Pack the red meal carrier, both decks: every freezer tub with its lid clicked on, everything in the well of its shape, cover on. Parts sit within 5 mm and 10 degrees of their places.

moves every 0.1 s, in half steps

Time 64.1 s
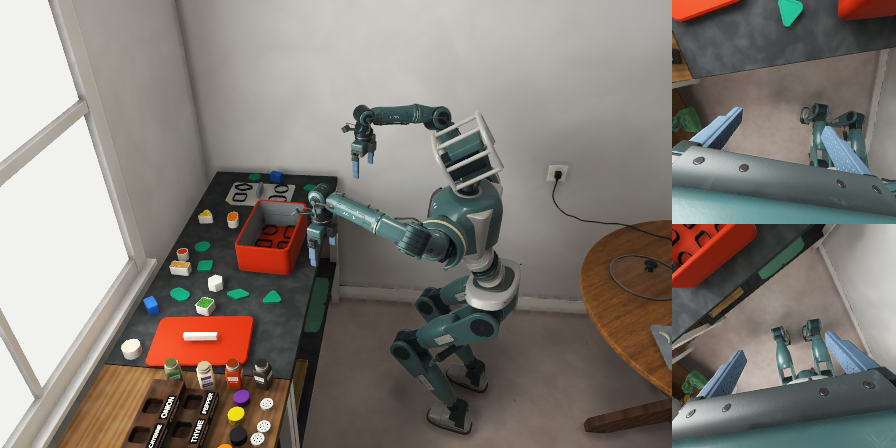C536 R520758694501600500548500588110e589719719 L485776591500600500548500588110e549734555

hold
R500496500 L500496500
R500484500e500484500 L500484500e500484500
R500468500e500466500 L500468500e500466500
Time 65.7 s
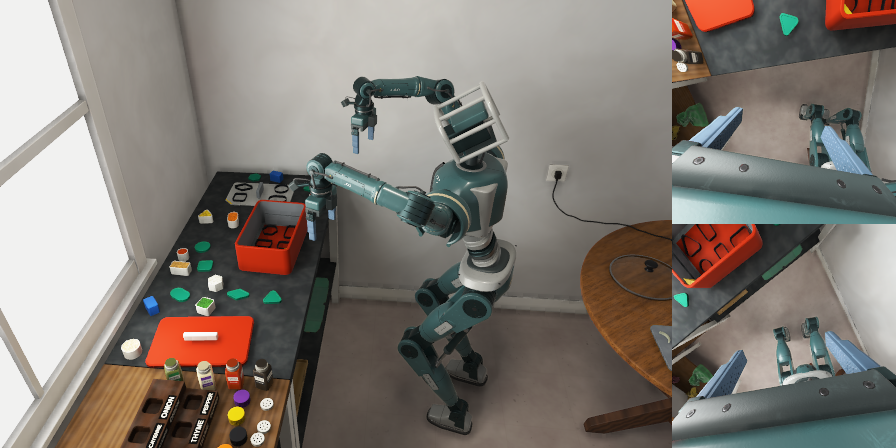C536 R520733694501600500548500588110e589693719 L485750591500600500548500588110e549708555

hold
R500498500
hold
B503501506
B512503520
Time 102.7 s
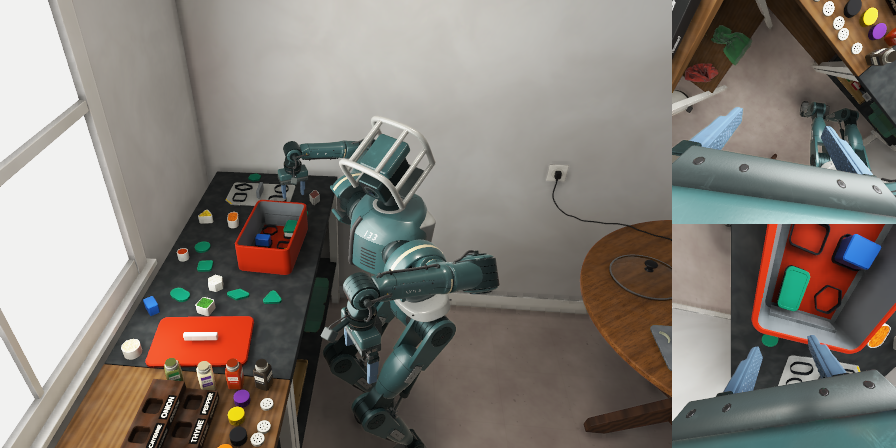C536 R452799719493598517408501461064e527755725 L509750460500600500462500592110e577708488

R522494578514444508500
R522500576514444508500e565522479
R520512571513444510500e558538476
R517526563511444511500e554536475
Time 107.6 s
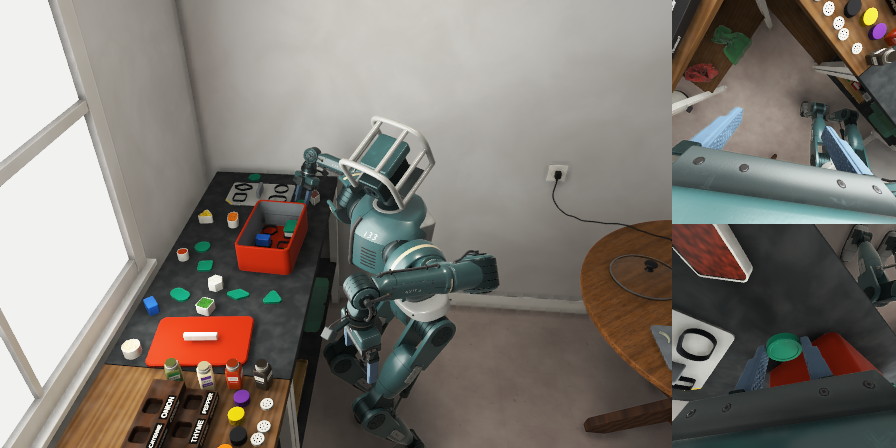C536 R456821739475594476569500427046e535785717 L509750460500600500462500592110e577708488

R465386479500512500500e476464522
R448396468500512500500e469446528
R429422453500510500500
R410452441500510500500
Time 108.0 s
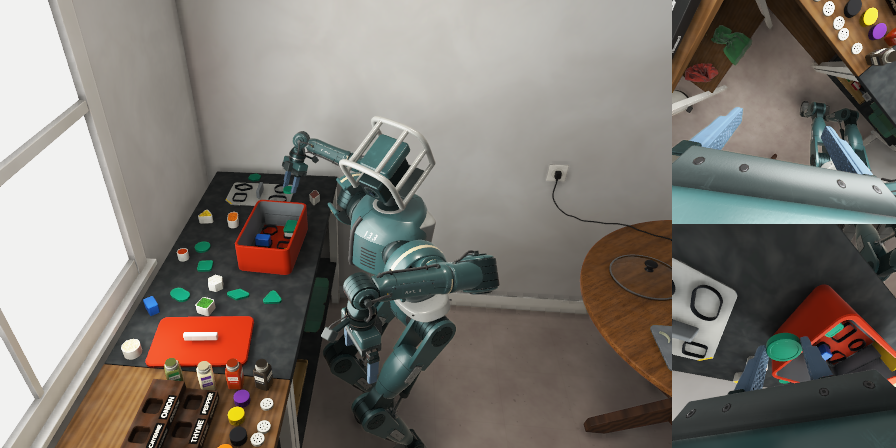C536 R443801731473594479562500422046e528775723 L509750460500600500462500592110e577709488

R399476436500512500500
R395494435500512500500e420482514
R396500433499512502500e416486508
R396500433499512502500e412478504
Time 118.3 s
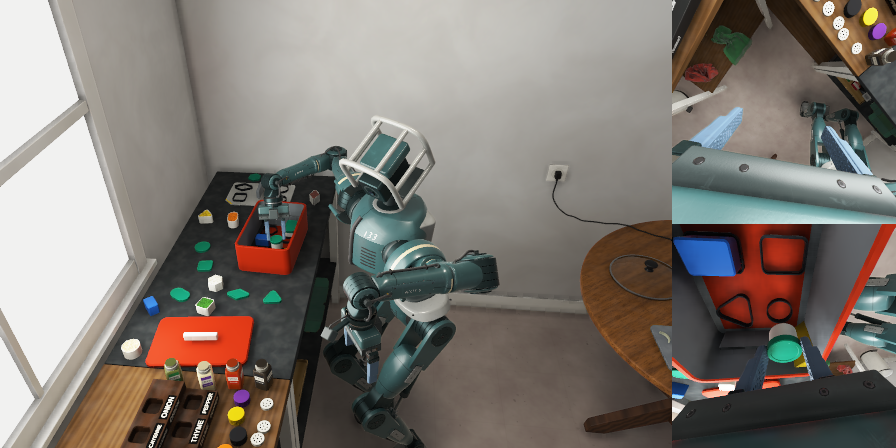C536 R438814659504593464600498507046e495762725 L509750460500600500462500592110e577708488

R499578502e502502501
R500560500
R500540500
R500528500
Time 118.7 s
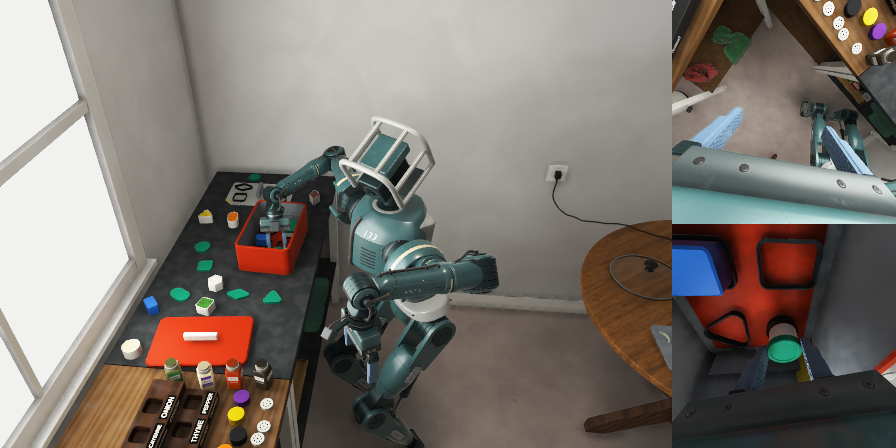C536 R438826660504593464600499507046e494762725 L509750460500600500462500592110e577709488

R500524500
R500520500
R500512500
hold
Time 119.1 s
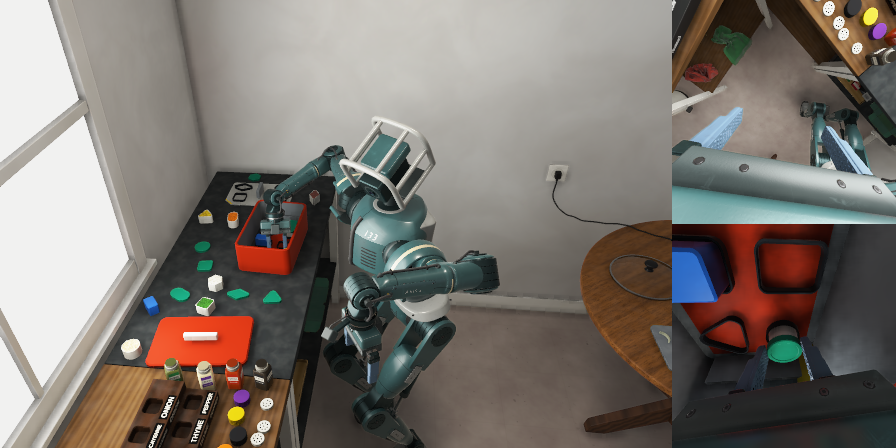C536 R438828659503593464600499507046e493762725 L509750460500600500462500592110e577708488

hold
R500504500502500501515
R500502500
hold
hold
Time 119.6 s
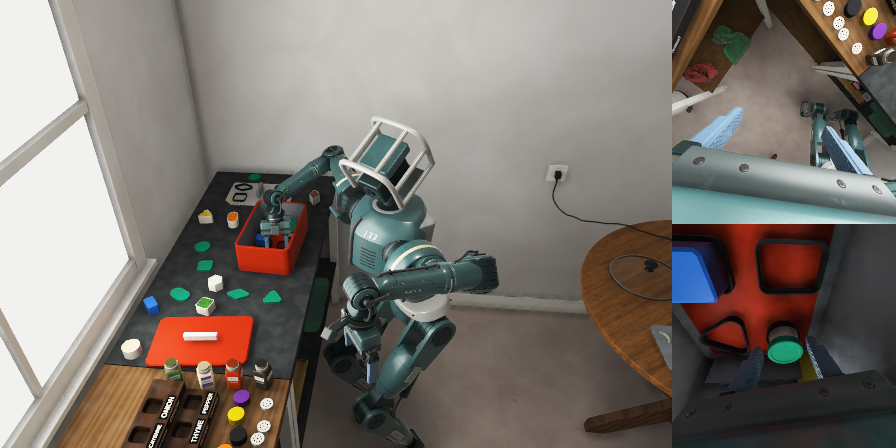C536 R438829659503593464600499507061e493762725 L509750460500600500462500592110e577709488

hold
hold
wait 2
R498468504503500499500
R494436510507500499500
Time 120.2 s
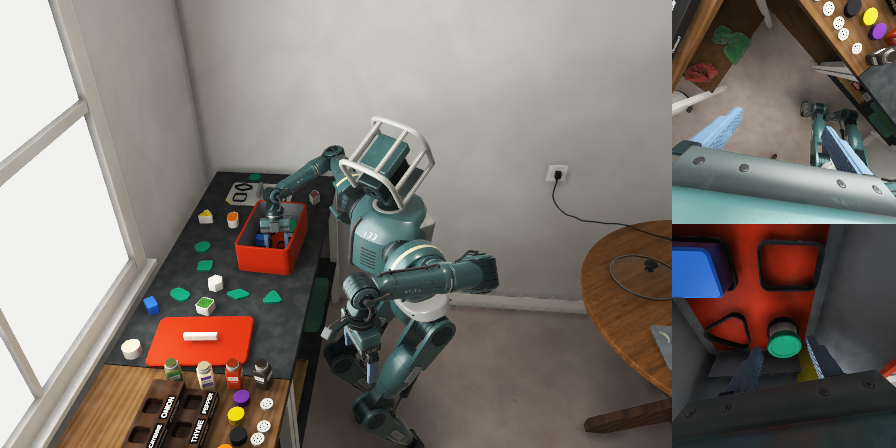C536 R438824660504594466600499507061e494762725 L509750460500600500462500592110e577708488

R484414524513500501500
R472408540514500502492e492504499
R456426564514500502500e483506495
R442450582513500501500
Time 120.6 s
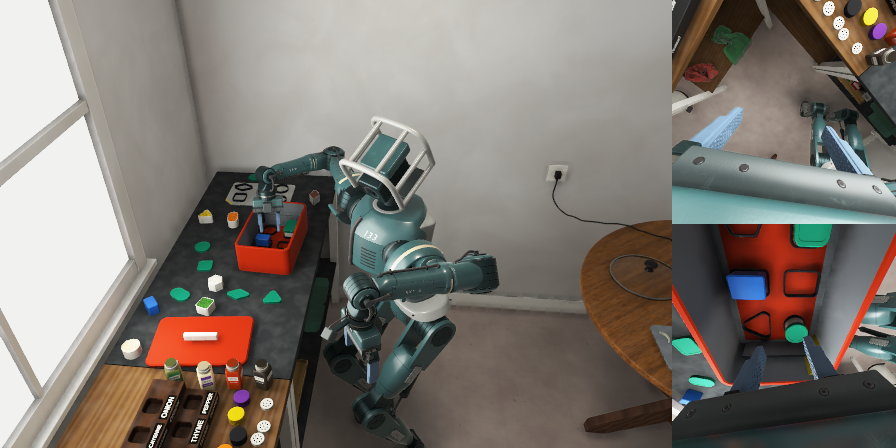C536 R430807671502597476600500507053e492762725 L509750460500600500462500592110e577708488

R434474592513500499500
R430492596515500500500
R429500598516500502500
R428502600516500502500
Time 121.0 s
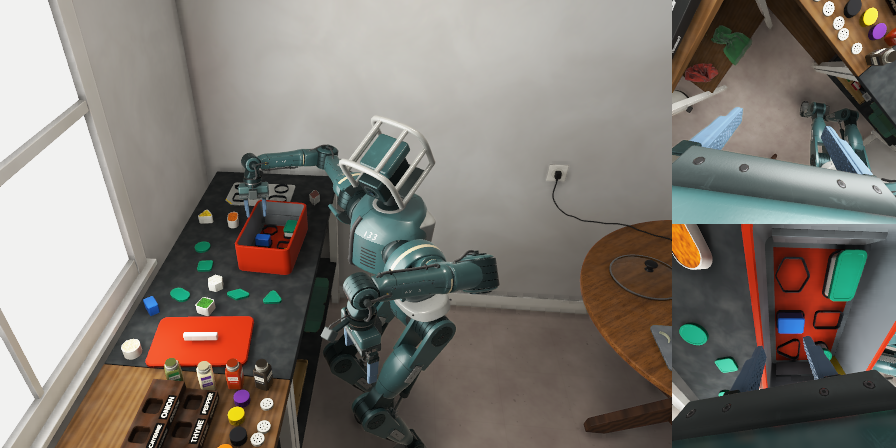C536 R415804692502599486600499507053e486760723 L509750460500600500462500592110e577708488

R428504600515500500500
R428504600515500500500
R428502600516500502500
R429504598516498502500
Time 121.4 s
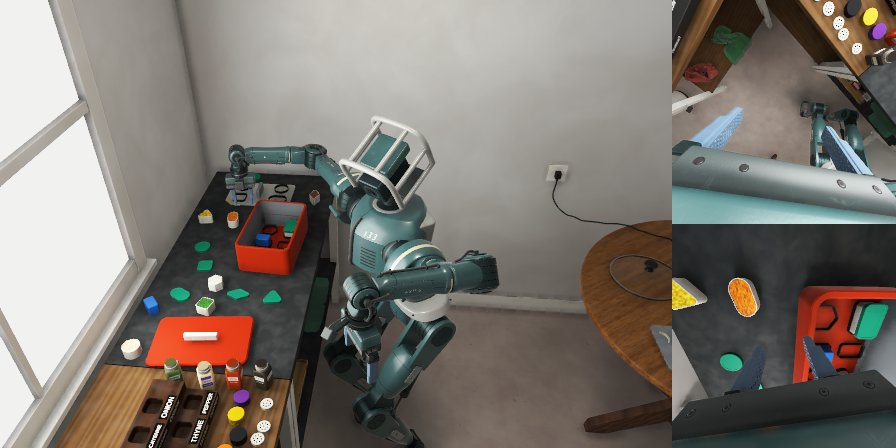C536 R400805713502600496600498507053e475757719 L509750460500600500462500592110e577708488

R429514598516498502500
R430526594516500502500
R442550582516500502500e432494450 Le498500499
R456568564516500502500
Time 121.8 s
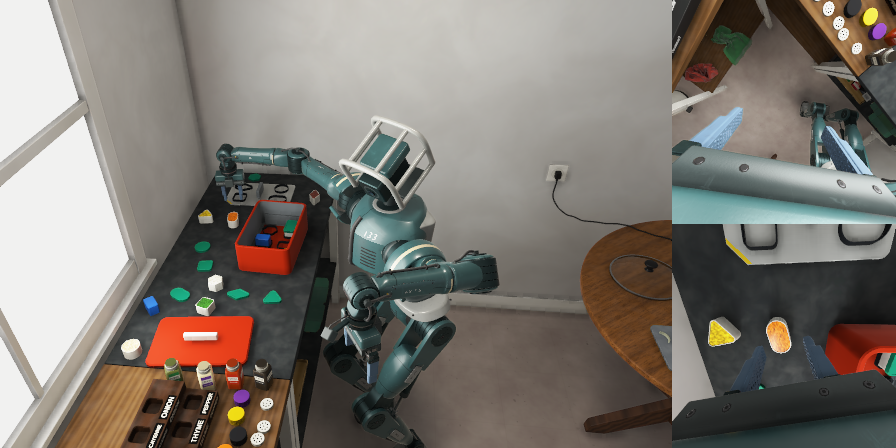C536 R387812732501600506600498507053e459755709 L509750460500600500462500592110e577708488

R472566542514500504500
R487560521512498503500
R496536509
hold
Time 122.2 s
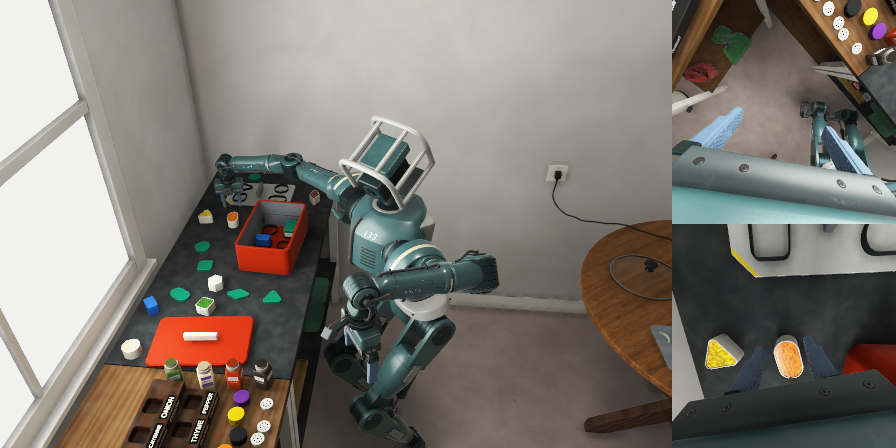C536 R384822736500599512600499507053e454758704 L509750460500600500462500592110e577708488

hold
hold
hold
B503504510
B509512527
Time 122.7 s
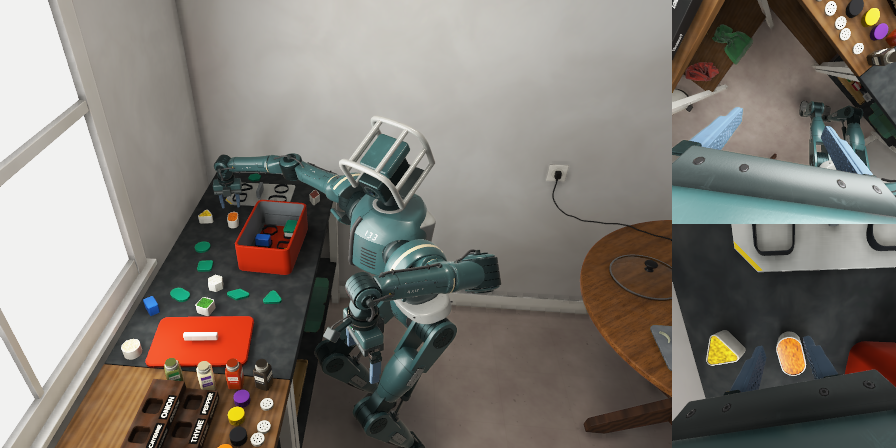C536 R381823732500599512600499509053e453758703 L511750459500600500460500592110e578708488

B514520545
B518525556
B519526560
B517525557
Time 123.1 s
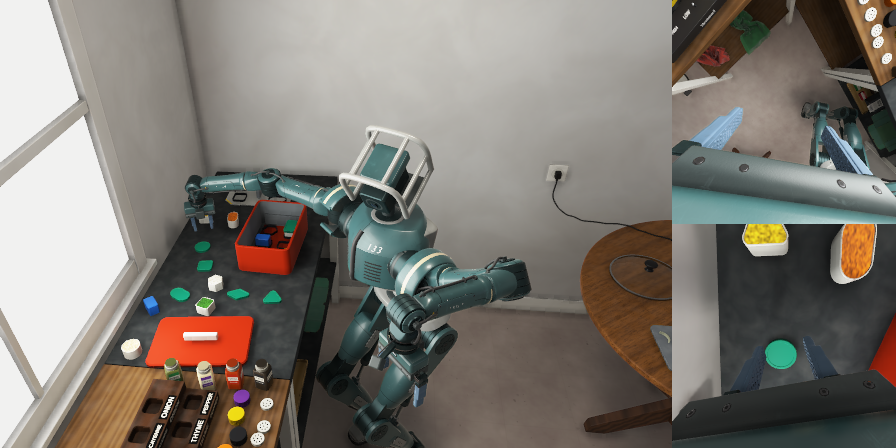C536 R359822689498599512597499526053e436758676 L533750442500600500445500584110e593708483

B514520546
B509513530
B504505514
B505504513
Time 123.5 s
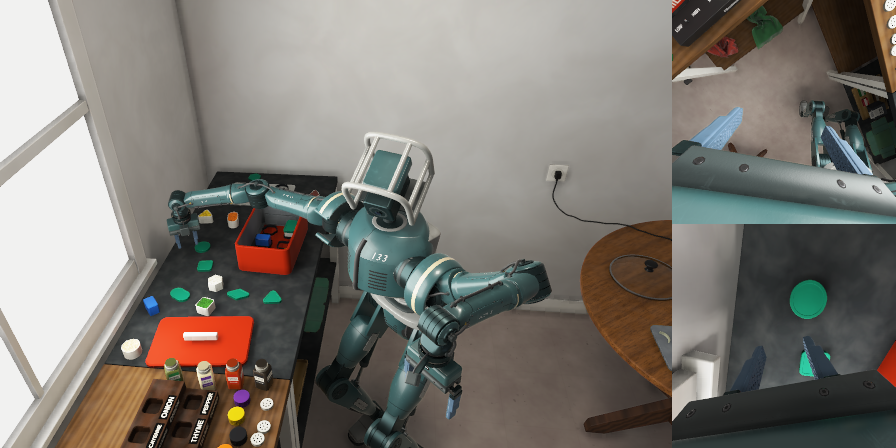C536 R351822668497599512594499534053e427758657 L545750436500600500438500579110e604709481

R499502502 B511508526
R499500493500500500500 B518515545
B523519557
R501498498 B525520560
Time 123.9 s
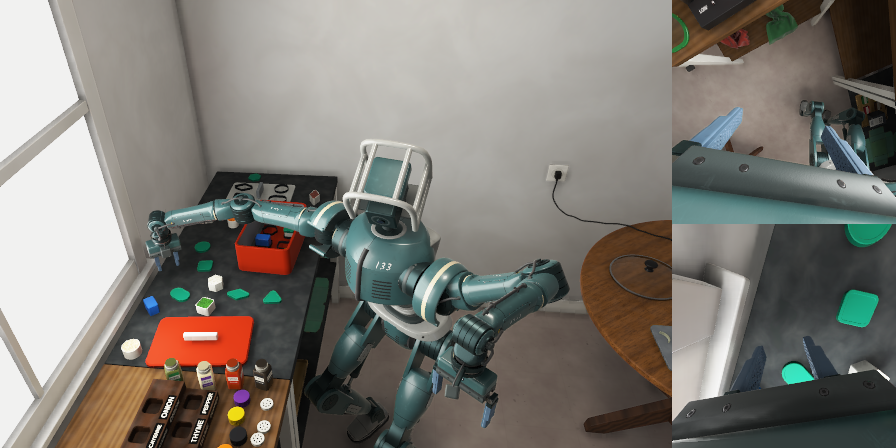C536 R339822630495599511588499547053e417758634 L564750427500600500428500569110e613708481

B523519556
B518516546
B512510530
B505504512
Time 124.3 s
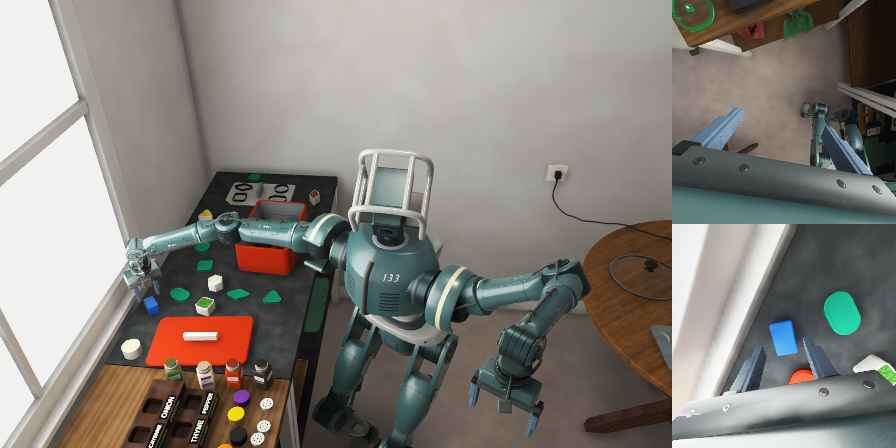C536 R333822596494599511582499557053e409758606 L580751422500600501420499560110e625708481

hold
hold
hold
hold
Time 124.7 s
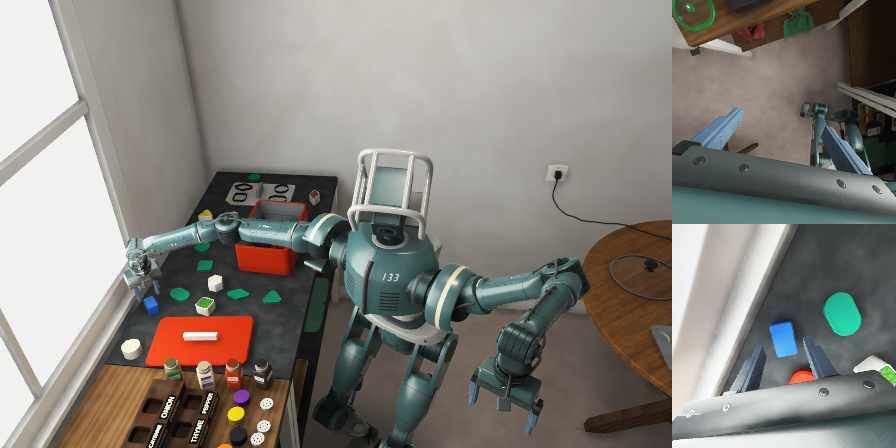C536 R333822597494599511582499557053e409758606 L580750423500600500420500560110e625708481

hold
hold
R499528502
R498554504
R497552501
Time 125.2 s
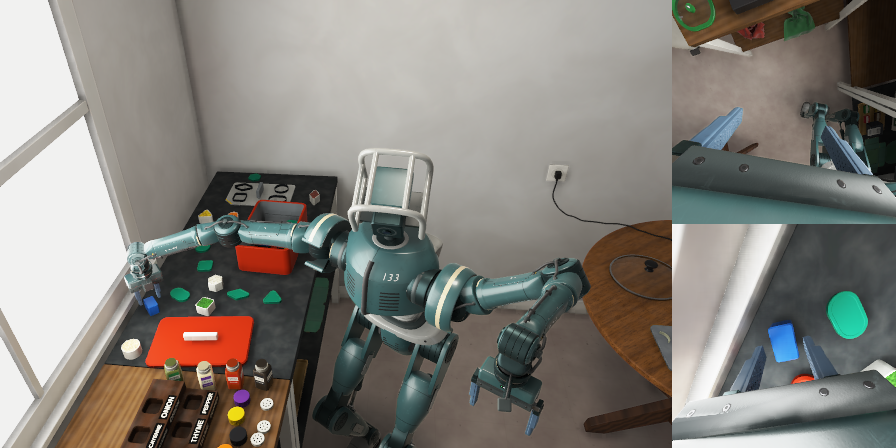C536 R333828597494599511582499557053e409761604 L580750423500600500420500560110e625708481

R498536499500500500460
R500518500500500500460
R501508503500500500460
R500502500500500500462
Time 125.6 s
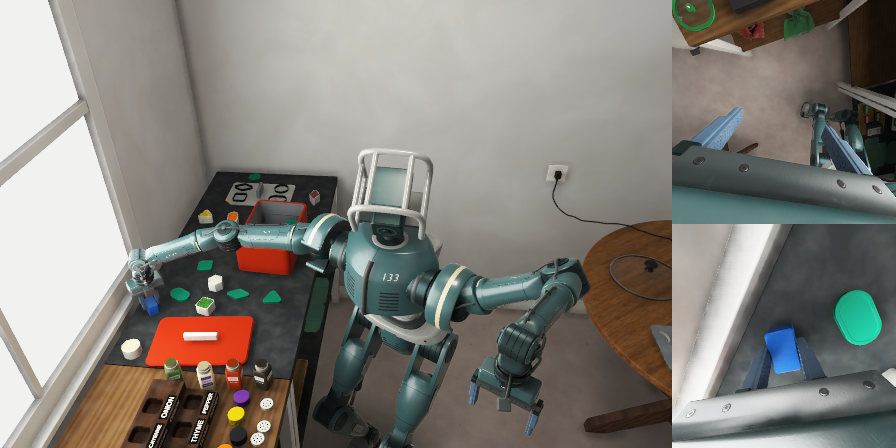C536 R332833598494599511582499557035e409763602 L580750423500600500420500560110e625708481

hold
hold
hold
hold
R506468496500494500500
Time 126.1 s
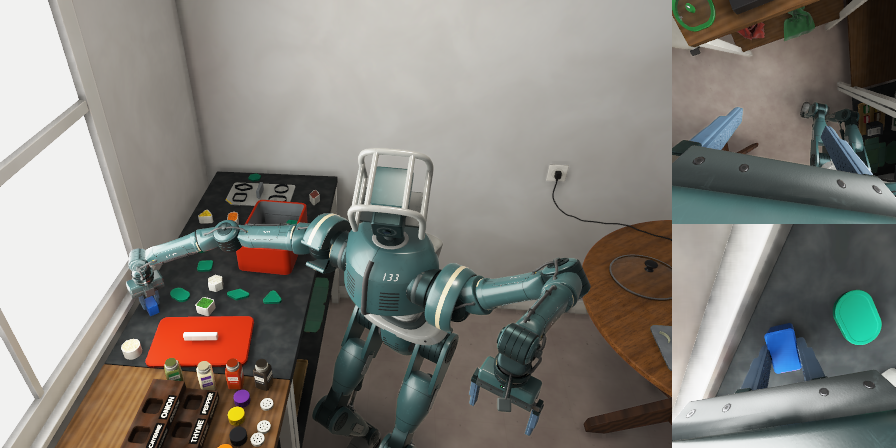C536 R333833597494599511582499557035e408763602 L580750423500600500420500560110e625708481

R515436489500488500500
R534418482500484500500
R552416470500480500500
R569424459500478500500
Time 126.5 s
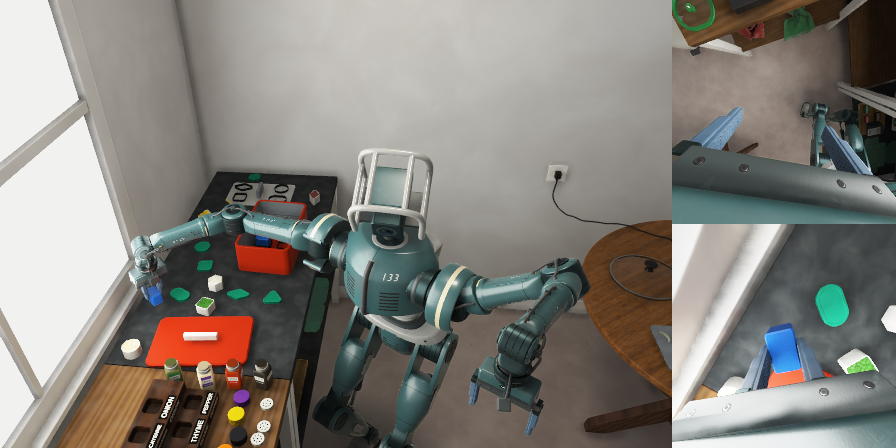C536 R341815592492599510574499568035e413756616 L580750423500600500420500560110e625708481

R584436450500478500500
R595448444501478498500
R599458439499478497500
R602466438499478497500
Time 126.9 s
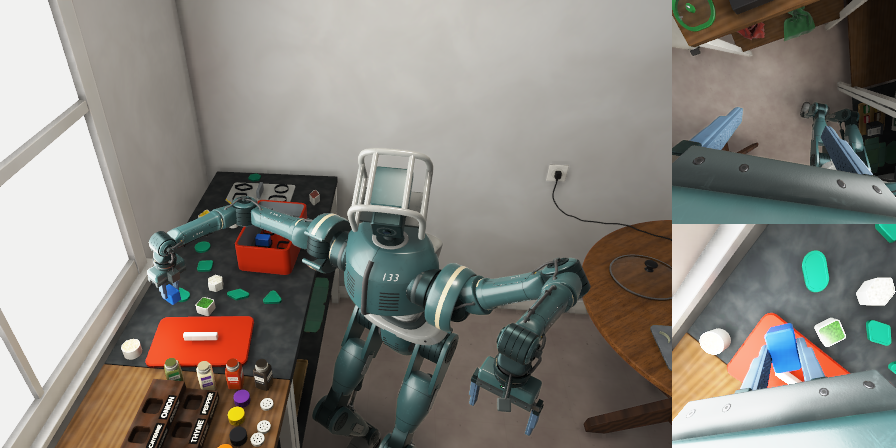C536 R362804580490599508561500579035e419757628 L580750423500600500420500560110e625708481

R602474438499478497500
R603478439501478498500
R604482437501478498500
R605486435499478497500
